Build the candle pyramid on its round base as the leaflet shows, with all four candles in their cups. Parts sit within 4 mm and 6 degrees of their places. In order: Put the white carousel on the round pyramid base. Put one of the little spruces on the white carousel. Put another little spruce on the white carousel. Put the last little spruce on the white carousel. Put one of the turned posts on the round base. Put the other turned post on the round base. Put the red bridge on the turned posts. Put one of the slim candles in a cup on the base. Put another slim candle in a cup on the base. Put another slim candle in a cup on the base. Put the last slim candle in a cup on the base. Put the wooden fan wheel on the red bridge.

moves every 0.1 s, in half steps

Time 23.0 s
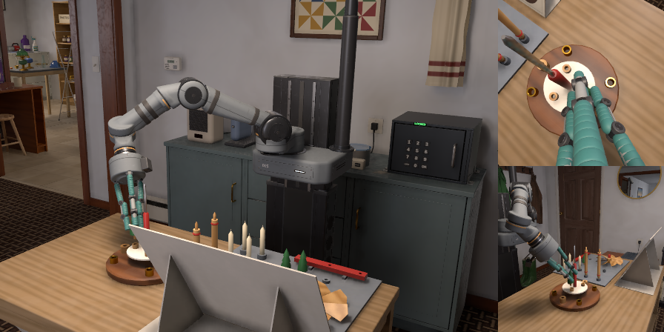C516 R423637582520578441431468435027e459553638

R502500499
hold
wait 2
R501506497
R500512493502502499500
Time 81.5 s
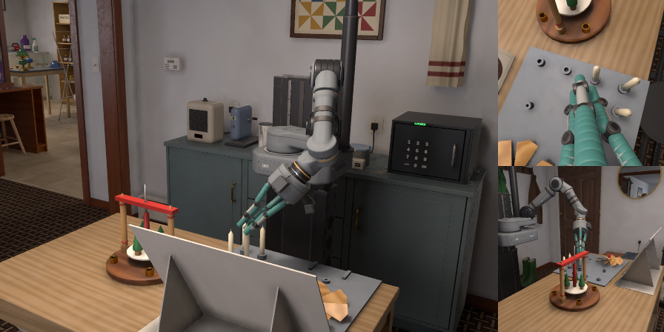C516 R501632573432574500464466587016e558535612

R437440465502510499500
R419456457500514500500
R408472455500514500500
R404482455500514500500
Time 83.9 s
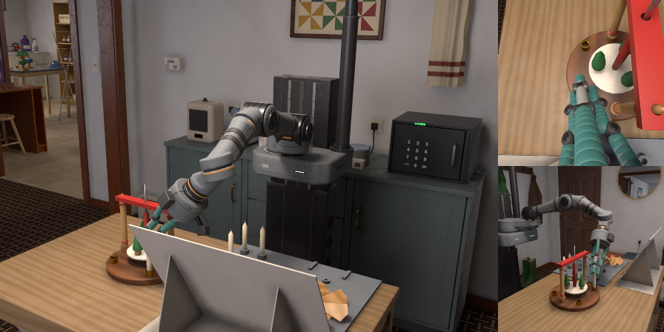C516 R438637557436573522494466594016e510563590

R500514500
R500506500
hold
hold
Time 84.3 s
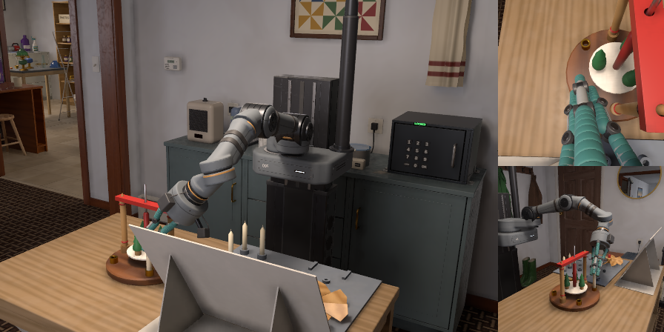C516 R438639557436573522494467594016e510564590

R500502500502500499516
hold
R500502500
hold
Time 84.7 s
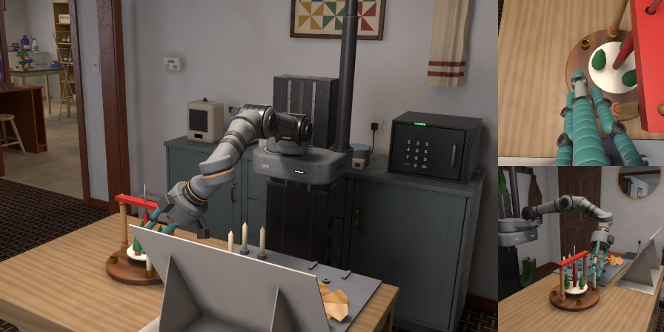C516 R438639557436573522494466594032e510564590

hold
hold
R507492496
R521476492
R535460489
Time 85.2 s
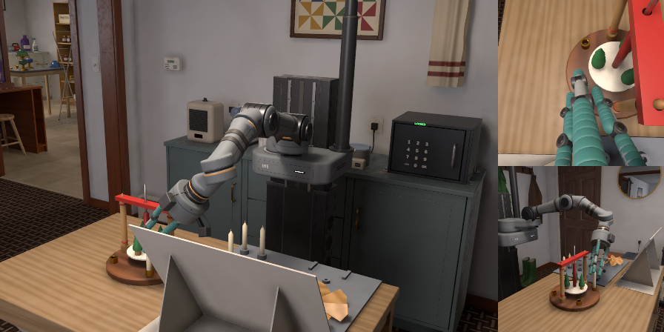C516 R439637556436574522493466594032e511563590

R544454488
R557452487500498500500
R576450490500494500500
R590450498500490500500e574452519
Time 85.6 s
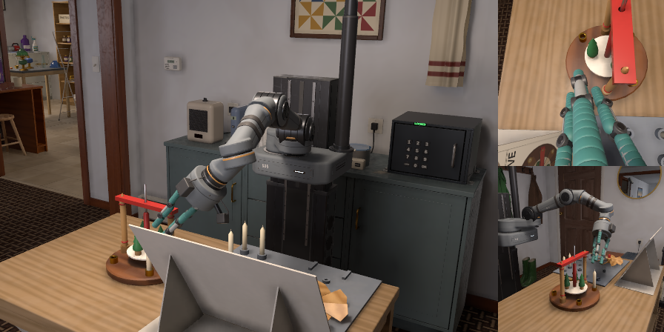C516 R452627553435574520491467594032e520555591

R595452507500488500500e578444530
R598460516502486499500e577442536
R597468522502486499500
R596478529502486499500
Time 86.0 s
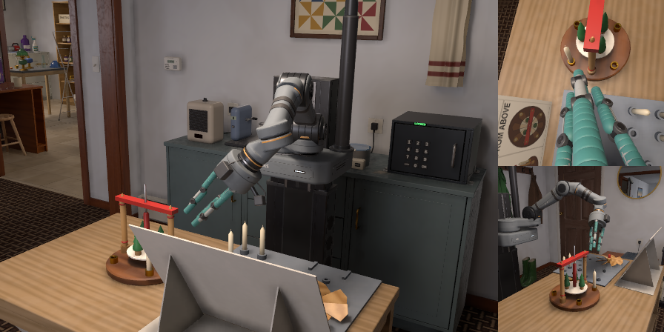C516 R472618555434574513481467592032e537542599

R597488538502486499500
R595500546502486499500
R590512554502486499500
R586520558502486499500
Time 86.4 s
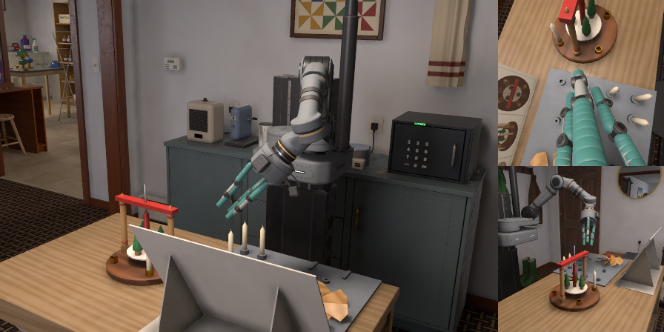C516 R490617563433574505471467590032e552532611

R583524562502488499500
R580528564502490499500
R579532567
R576532566
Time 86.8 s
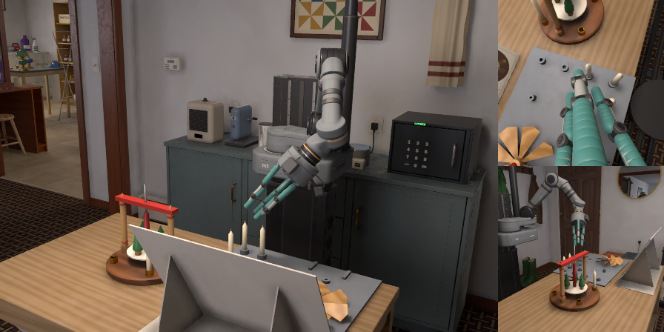C516 R508622576433574499463467587032e564528621

R570532563
R556532555
R538526540
R520518523
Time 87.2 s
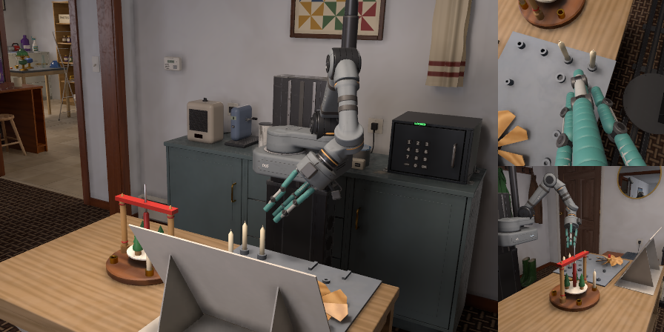C516 R523629589432574499463467587032e572528626

R508508509
hold
hold
hold
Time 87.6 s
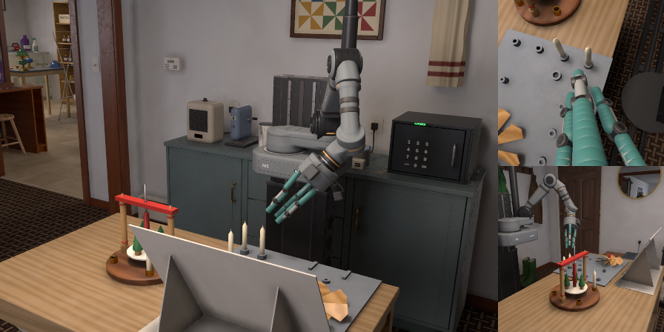C516 R524631590433574500463467587032e573528626

R485516498
R469532495
R460542496502500499500
R463540496
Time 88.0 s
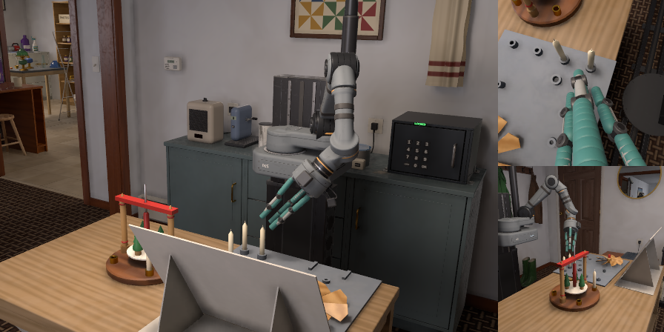C516 R518636590433574500463466587032e569532621

R469534499
R479526501
R488514500
hold
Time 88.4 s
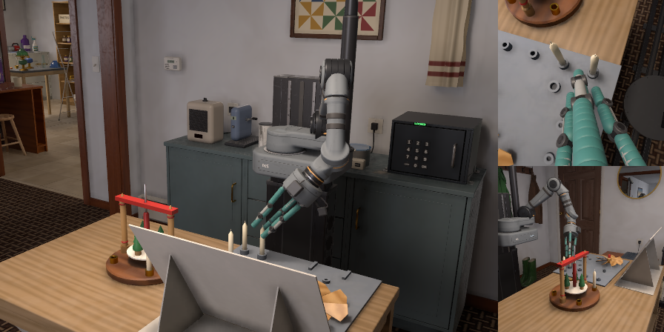C516 R513642590433574500463466586032e566535618

R500500500
R501500502499500498474
hold
R500500500500500500500
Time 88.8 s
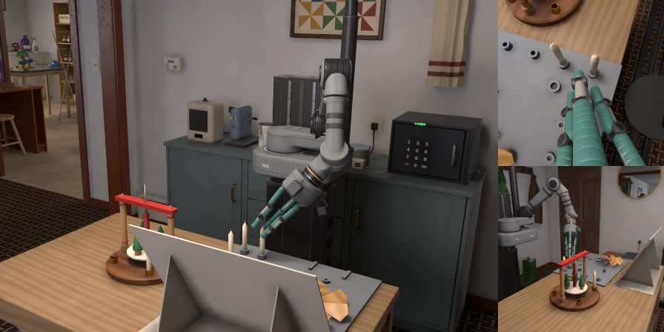C516 R513642590433575500463467587029e566535618

hold
hold
hold
hold
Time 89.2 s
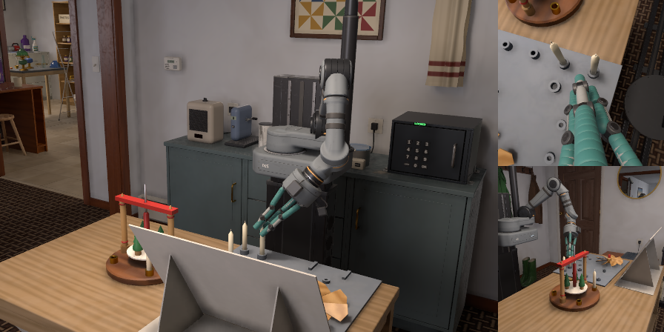C516 R513642590433575500463467587016e566535618

hold
hold
hold
R500476500
R496452500
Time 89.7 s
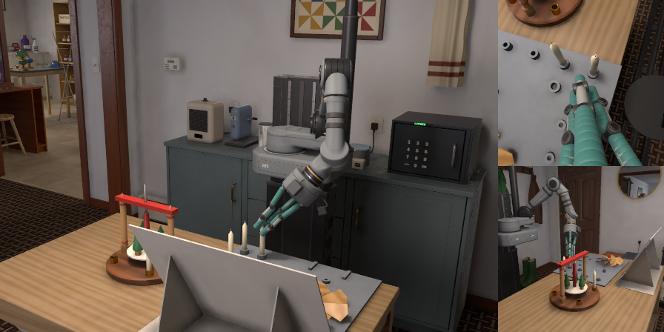C516 R513640590433574500463467586016e566534619

R478432499500496500500
R457424498500490500500
R433428498500486500500
R417438498500484500500
